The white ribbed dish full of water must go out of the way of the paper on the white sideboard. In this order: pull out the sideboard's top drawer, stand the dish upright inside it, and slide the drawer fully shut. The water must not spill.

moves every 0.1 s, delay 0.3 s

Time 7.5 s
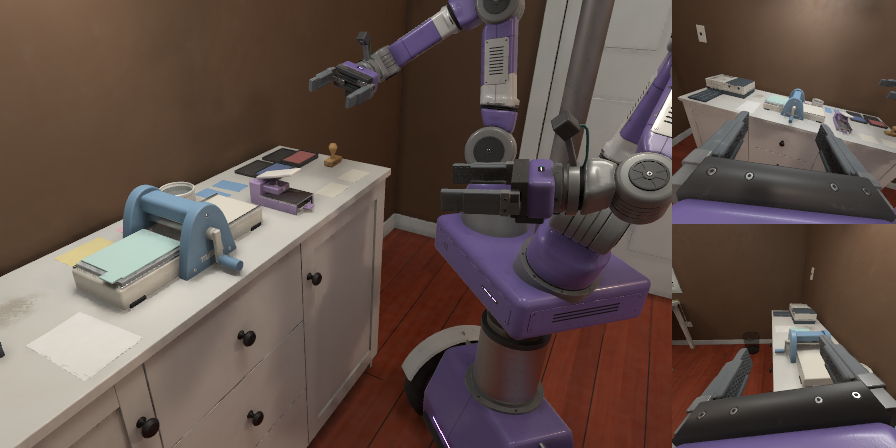C528 R495566529440514421421477556094e592521553 L538569407407512534535503594094e634521434

hold
L498503501
L494508503500500499497
L487517506499501498500
L480527509499501497494
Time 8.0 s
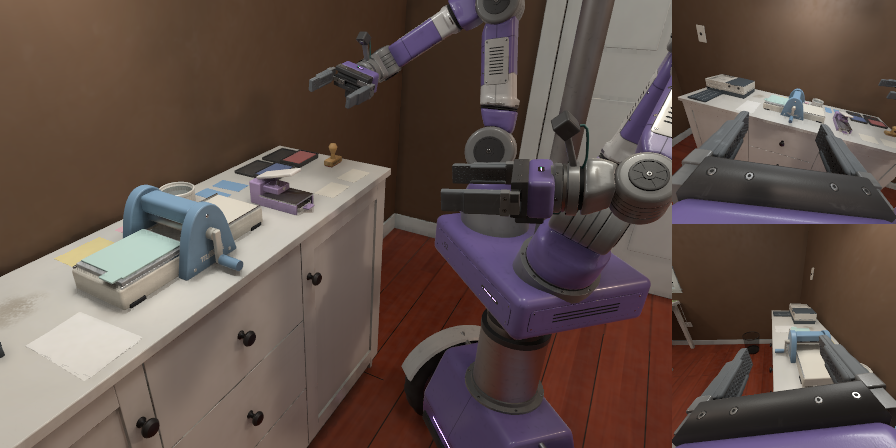C528 R495566529440514421421477556094e592521553 L537569407407512534535503594094e633521434

L475535512499501496500
L472540514499501496497
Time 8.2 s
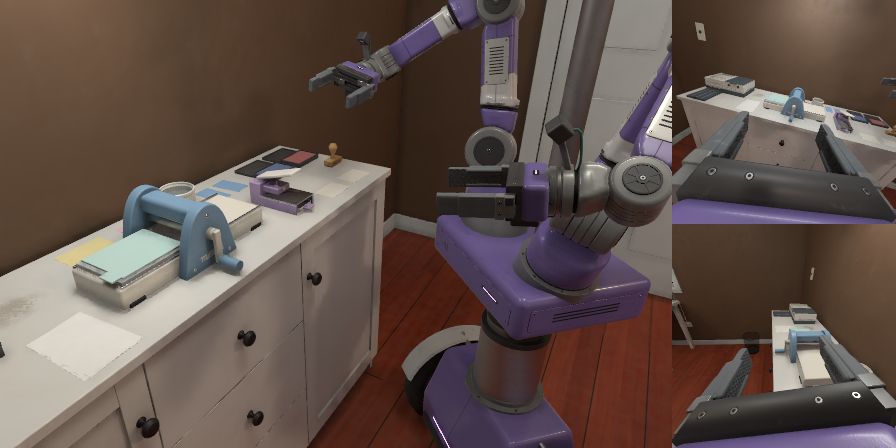C528 R496566529440514421421477556094e592521553 L535572408407514535535503593094e632521431

L470542514498501496500
L470543514498501495497
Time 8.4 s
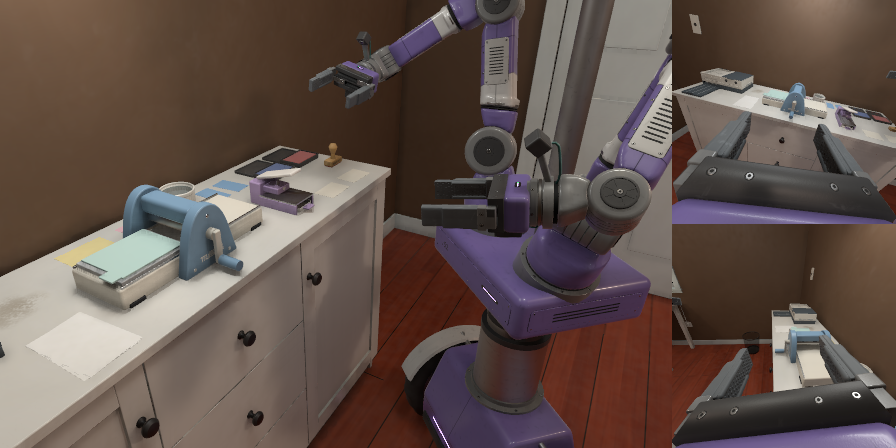C528 R495566529440514421421477556094e592521553 L529580411408517535536503593088e627521426

L470542515498500495500
L470542515498500496497
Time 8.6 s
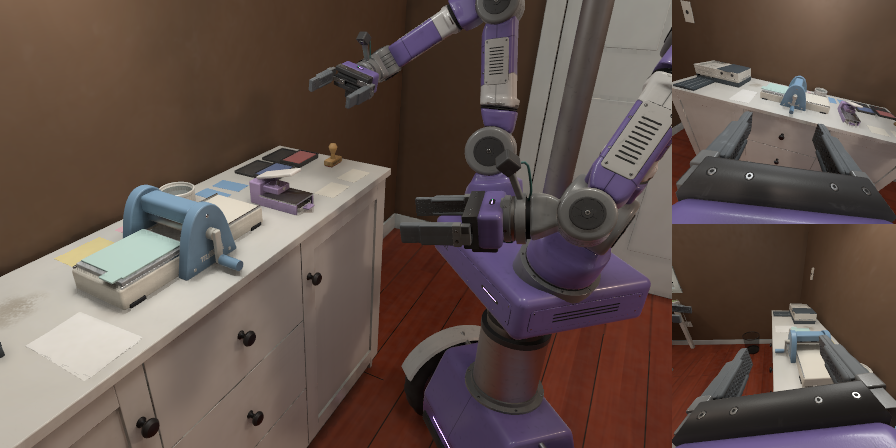C528 R495566529440514421421477556094e592521553 L523589414409520536537503593085e620522418

L469542514498501496500
L469542513499501495496
